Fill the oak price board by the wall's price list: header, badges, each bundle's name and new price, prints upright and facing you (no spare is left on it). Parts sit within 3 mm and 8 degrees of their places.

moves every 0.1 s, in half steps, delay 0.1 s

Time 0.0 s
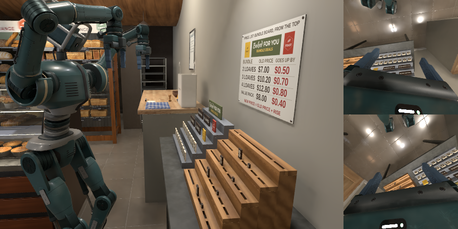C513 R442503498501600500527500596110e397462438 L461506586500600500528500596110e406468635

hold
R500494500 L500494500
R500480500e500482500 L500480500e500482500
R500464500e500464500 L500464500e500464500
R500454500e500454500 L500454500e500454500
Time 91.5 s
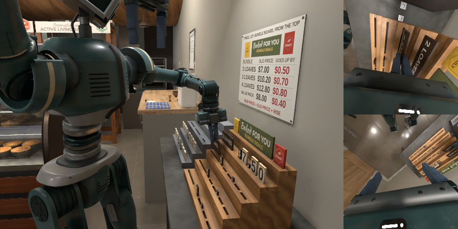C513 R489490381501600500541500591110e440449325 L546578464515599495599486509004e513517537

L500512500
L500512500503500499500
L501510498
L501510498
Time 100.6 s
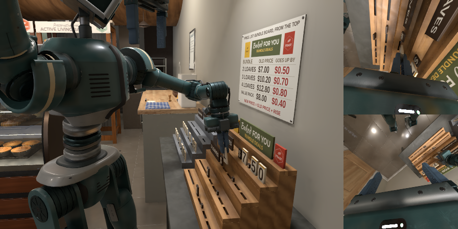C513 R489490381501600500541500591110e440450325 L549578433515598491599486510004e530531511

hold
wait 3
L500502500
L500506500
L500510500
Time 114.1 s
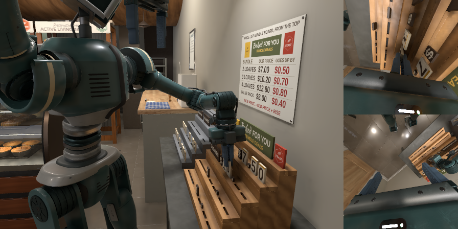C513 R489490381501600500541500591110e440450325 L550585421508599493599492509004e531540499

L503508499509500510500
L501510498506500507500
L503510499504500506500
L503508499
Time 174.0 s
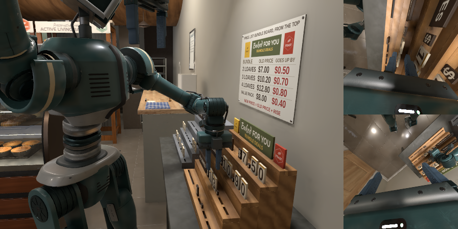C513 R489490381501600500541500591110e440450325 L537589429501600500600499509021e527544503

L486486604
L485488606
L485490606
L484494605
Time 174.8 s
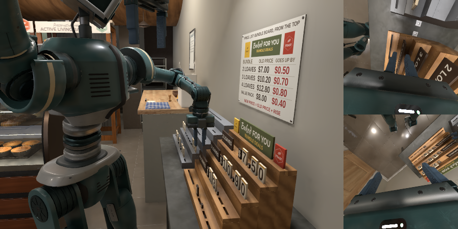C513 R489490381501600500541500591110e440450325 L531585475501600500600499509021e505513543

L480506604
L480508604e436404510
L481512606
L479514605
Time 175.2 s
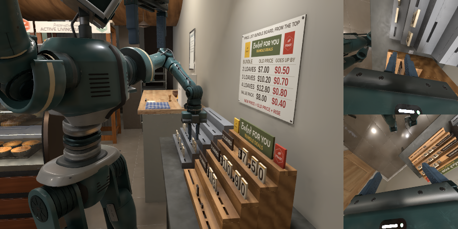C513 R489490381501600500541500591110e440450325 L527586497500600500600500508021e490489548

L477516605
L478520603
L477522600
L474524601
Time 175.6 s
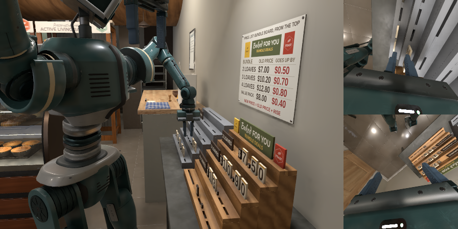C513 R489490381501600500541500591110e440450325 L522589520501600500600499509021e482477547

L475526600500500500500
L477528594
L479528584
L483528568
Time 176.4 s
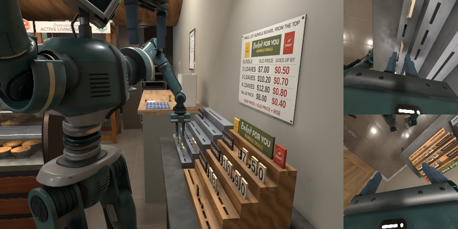C513 R489490381501600500541500591110e440450325 L514600553501600500600499509021e478479549

hold
L500500500
hold
hold
L500510500
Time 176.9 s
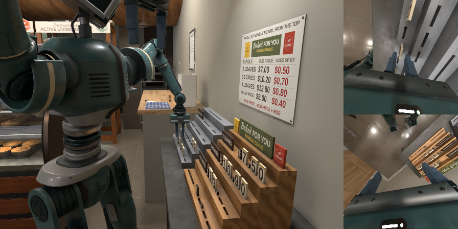C513 R489490381501600500541500591110e440450325 L513601554501600500600499509021e478480549

L499522502500498500500
L499530502
L500532500
L500526500
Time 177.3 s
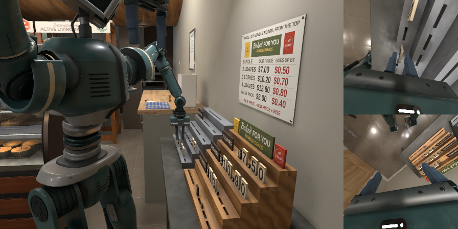C513 R489490381501600500541500591110e440450325 L513606554501600500600499509021e480483550

L499516502500500500478
L500508500
hold
L500502500
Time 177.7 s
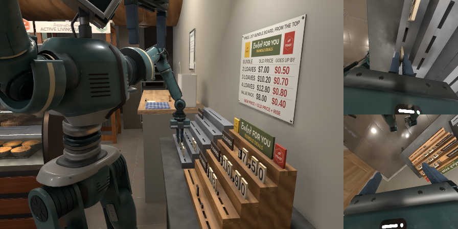C513 R489490381501600500541500591110e440450325 L513609554501600500600499509005e482486550

hold
hold
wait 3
L500490500
L500476500
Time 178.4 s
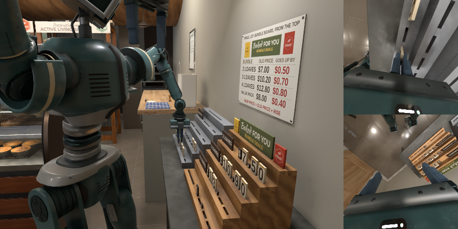C513 R489490381501600500541500591110e440450325 L513609554501600500600499509004e482486550

L501454498
L501438492
L504434474
L507444453
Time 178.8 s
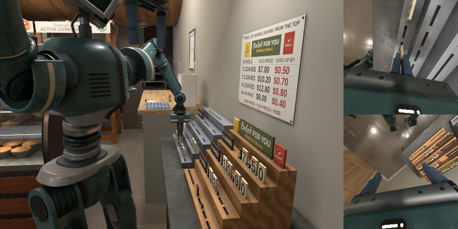C513 R489490381501600500541500591110e440450325 L513598553501600500600499510004e477479549

L512456430
L515466409
L517472399e514486490
L516476395e514498497
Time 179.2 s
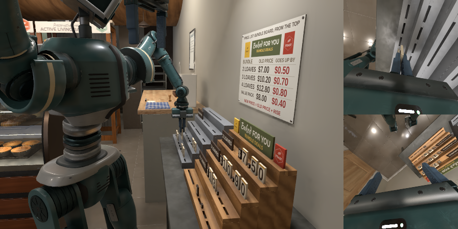C513 R489490381501600500541500591110e440450325 L516589536501600500600499509004e476471545

L517478393500500500500
L516478395
L518478396
L518480396498500499500
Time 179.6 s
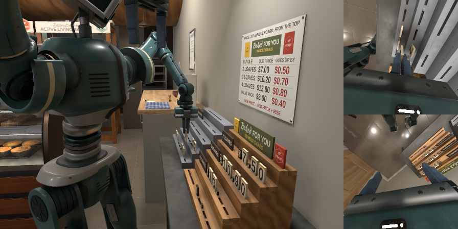C513 R489490381501600500541500591110e440450325 L520584514501600501600499509004e481472545

L519482394497500497500
L519484394496500494500
L519486394496500494500
L519488394496500494500
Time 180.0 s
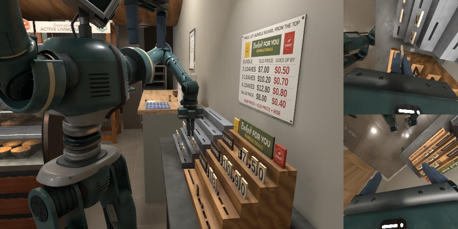C513 R489490381501600500541500591110e440450325 L524580491503600499600497509004e489484547

L520490392494500493500
L520490392494502493500
L520492392494502493500e571642443
L520492392495500492500e571630420
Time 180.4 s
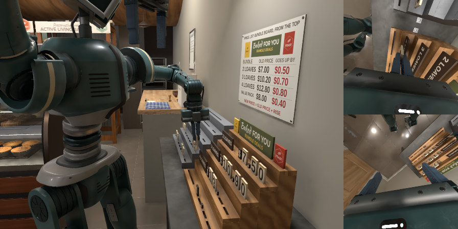C513 R489490381501600500541500591110e440450325 L528578467507600495599493509004e503512544

L520494392497500492500
L518496391496500494500
L519498389496502494500
L518500391496502494500
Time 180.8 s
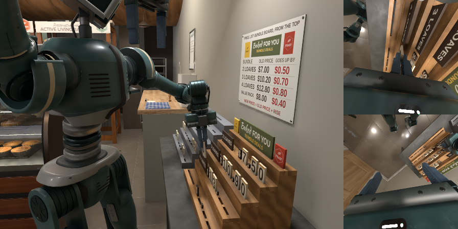C513 R489490381501600500541500591110e440450325 L533577444512599492599488509004e518537525

L518502391497500497500
L516502391e542510394
L517504393498500499500e538496399
L517508399
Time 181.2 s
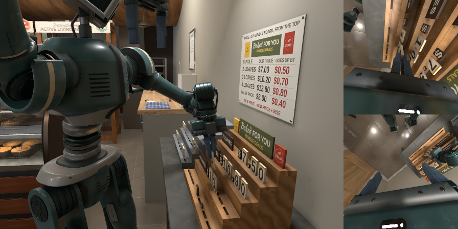C513 R489490381501600500541500591110e440449325 L537577420514598491599486509004e528545500

L513518415
L510528435
L507542460
L503552480
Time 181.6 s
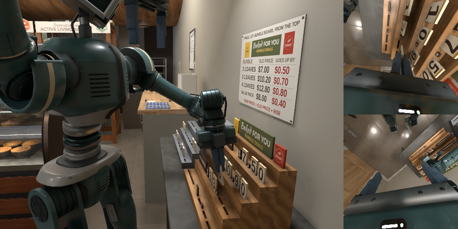C513 R489490381501600500541500591110e440450325 L539582404515598490599486509004e531546483

L502544494
L500528500
hold
L500504500
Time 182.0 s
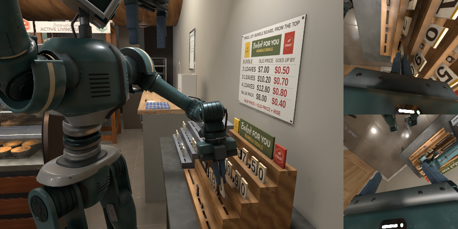C513 R489490381501600500541500591110e440450325 L540590402515598490599486509004e529549482

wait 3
L497502501
L497506501
L500510500
L500512500
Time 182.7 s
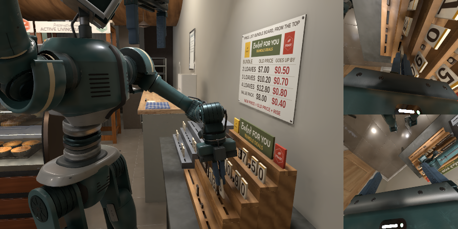C513 R489490381501600500541500591110e440450325 L539590402515598490599486509004e529549482

L500512500
L500512500501500498500
L500512500
L498510499
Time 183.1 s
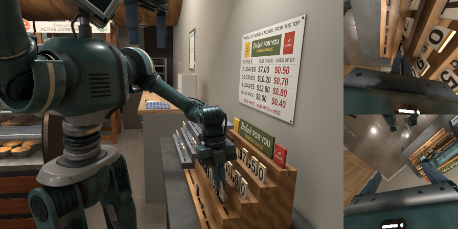C513 R489490381501600500541500591110e440450325 L539593402515598490599486509004e528550482

L498508499
L496506500
L490504503
L492506505500500504500
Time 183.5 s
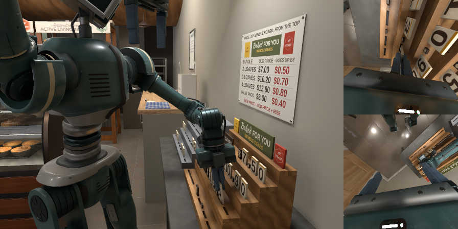C513 R489490381501600500541500591110e440450325 L539594402516598490598485509004e528551482

L498506506501500509500
L499506504504500512500
L500506500508500514500
L501508498510500512500
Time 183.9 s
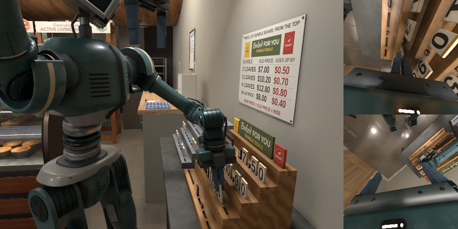C513 R490490381501600500541500591110e440450325 L539595403512599491599489509004e528551482

L501510498510500512500
L501508498508500512500
L501508498505500508500
L501510498504502506500
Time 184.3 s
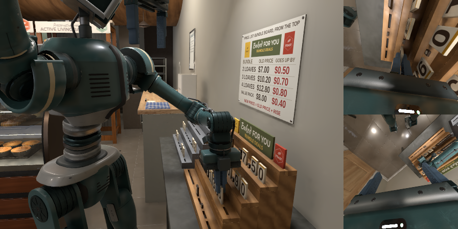C513 R489490381501600500541500591110e440450325 L540597402504600497600496509004e528550478

L501510498
L501506498501500503500
hold
hold
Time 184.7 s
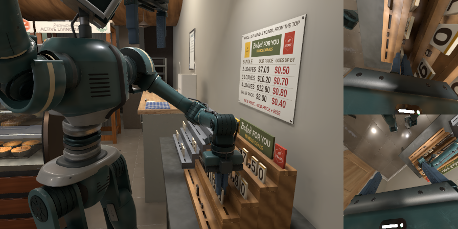C513 R489490381501600500541500591110e440450325 L540598402501600499600499508004e528550476

L500500500
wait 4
L500500500500500500517
hold
hold
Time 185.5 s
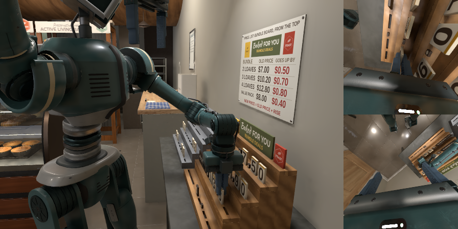C513 R489490381501600500541500591110e440450325 L540598402501600499600499509007e528550476

hold
hold
hold
L500496500
L501486503
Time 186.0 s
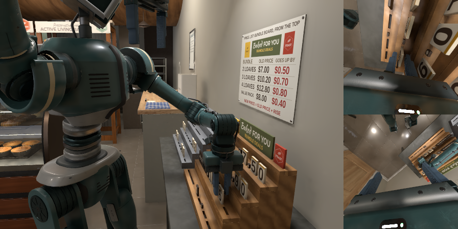C513 R489490381501600500541500591110e440450325 L540598402501600499600499509021e528550476

L499474515
L498462533
L496460556
L492468583
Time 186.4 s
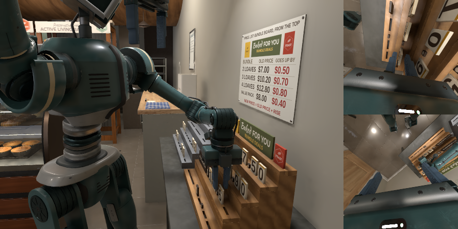C513 R489490381501600500541500591110e440450325 L540593405501600499600499509021e529549479

L489480601
L490484610
L490486610
L490488610
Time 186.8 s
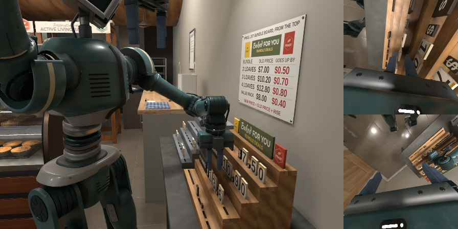C513 R489490381501600500541500591110e440450325 L538587425501600499600499509021e527546499

L490488610
L490488610
L488490609
L488492609
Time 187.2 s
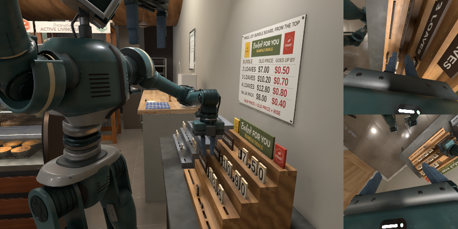C513 R489490381501600500541500591110e440450325 L536585449501600499600499509021e519537523

L490492610
L491492608
L490494610502500501500
L490494610
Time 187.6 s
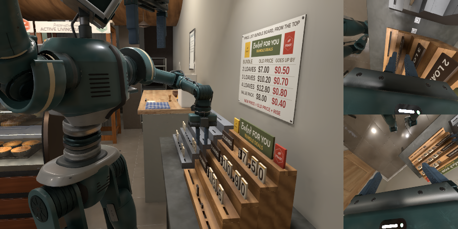C513 R489490381501600500541500591110e440450325 L533583473501600499600499509021e506516542

L490496610
L490496612e432390510
L490498610
L490498610
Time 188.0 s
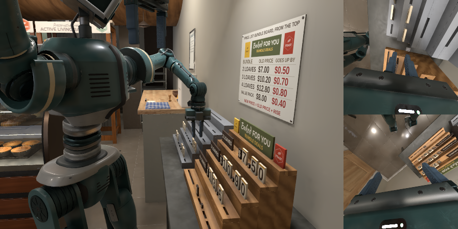C513 R489490381501600500541500591110e440450325 L531582497501600500600499508021e491489548

L490500610
L490502610
L490502610
L490502610
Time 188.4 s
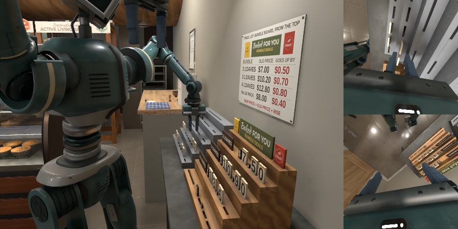C513 R489490381501600500541500591110e440450325 L529582520501600500600499509021e480476547

L490504610
L490506610
L491508608
L490508610
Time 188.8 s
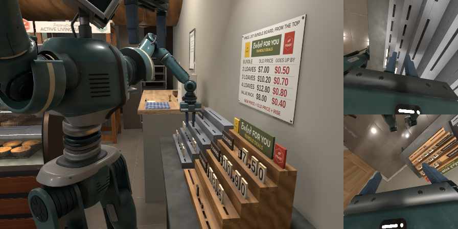C513 R489490381501600500541500591110e440450325 L527583544501600500600499509021e474474547

L490508610
L491510608
L492512606
L491512603
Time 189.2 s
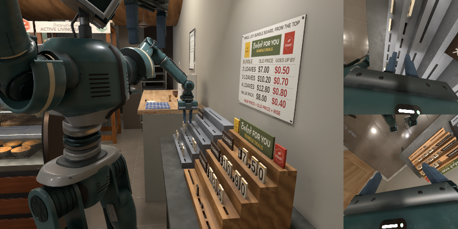C513 R489490381501600500541500591110e440450325 L524585568500600500600500509021e471479550

L493512591
L495514575
L496516554
L496514533
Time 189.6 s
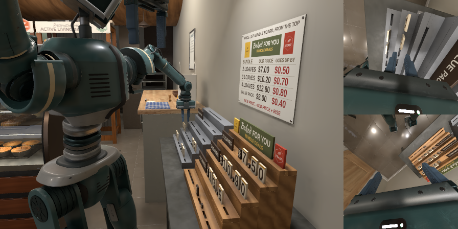C513 R489490381501600500541500591110e440450325 L523587588500600500600500509021e473488552

L498508516
L499502508
L501500503500498500500
hold
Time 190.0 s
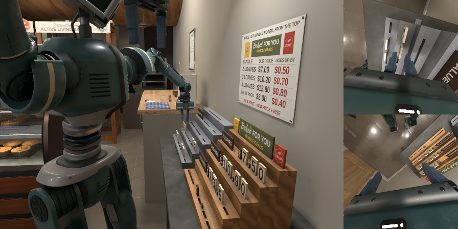C513 R489490381501600500541500591110e440450325 L522589593500600500600500508021e475491553

hold
hold
L498512499
L498524499
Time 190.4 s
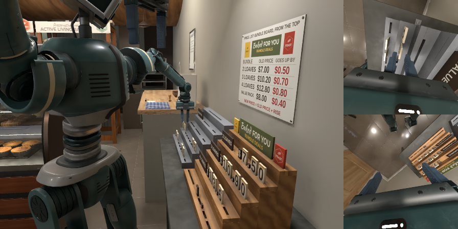C513 R489490381501600500541500591110e440450325 L522589593500600500600500509021e475491553

L500532500
L500534500
L500526500
L500516500500500500478
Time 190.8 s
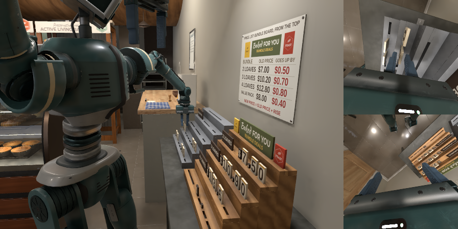C513 R489490381501600500541500591110e440450325 L522596592500600500600500509021e478495553

L500508500
L500506500
hold
hold
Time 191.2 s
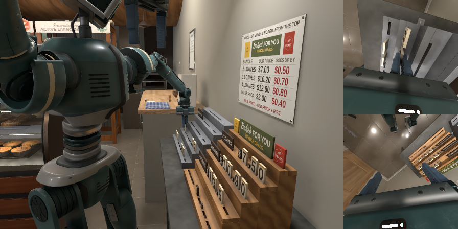C513 R489490381501600500541500591110e440450325 L522598593500600500600500509005e479496553

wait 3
L500490500
L501476498
L499454491
L501440481
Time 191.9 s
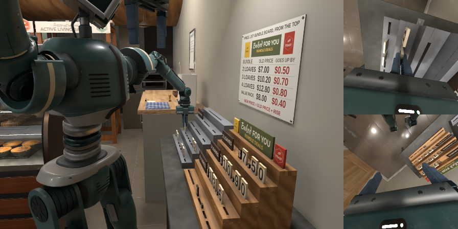C513 R490490381501600500541500591110e440450325 L522596592500600500600500509004e478495553

L502446456
L506460427
L508474407
L508480394
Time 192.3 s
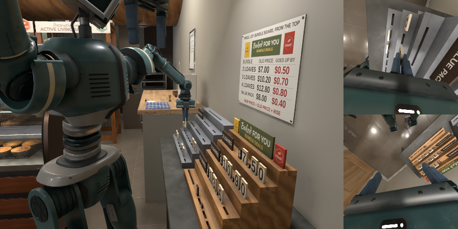C513 R489490381501600500541500591110e440450325 L523585583500600500600500509004e471485552

L510482390e500454483
L509484388
L509486388
L510486388500498500500
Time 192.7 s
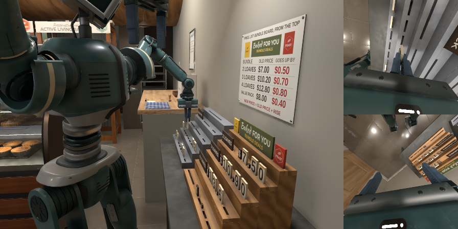C513 R489490381501600500541500591110e440450325 L525581560500600501600500509004e470475548

L510486390
L509488388
L509488388
L510490388498500499500
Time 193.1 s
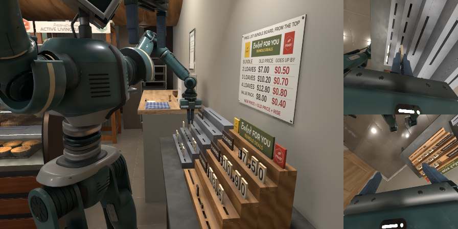C513 R489490381501600500541500591110e440450325 L527578536501600501600499510004e474470545

L510492390
L510492388497500497500
L510492388495500496500
L510494388495500496500
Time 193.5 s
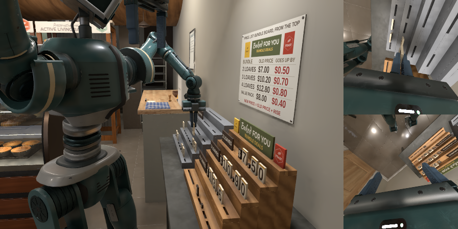C513 R489490381501600500541500591110e440450325 L529576511502600500600498510004e481473545

L510496388496500494500
L511496387496500494500
L511496387496502494500
L513498387494502493500
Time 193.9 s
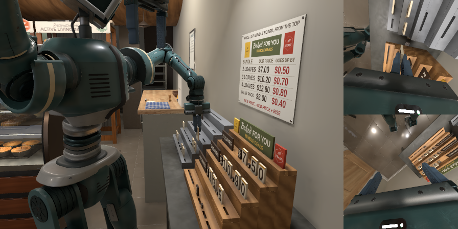C513 R489490381501600500541500591110e440450325 L532574487505600497599495509004e493488547

L513500387494500493500e572678457
L513500387496500494500
L511500387496500494500
L509502386496500494500
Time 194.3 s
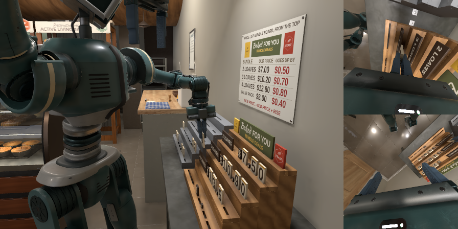C513 R489490381501600500541500591110e440450325 L534574463510599493599491509004e509524538

L510502384498502495500
L510504384498502495500e557552385
L509504386e557514395
L509504388497500497500e551498400
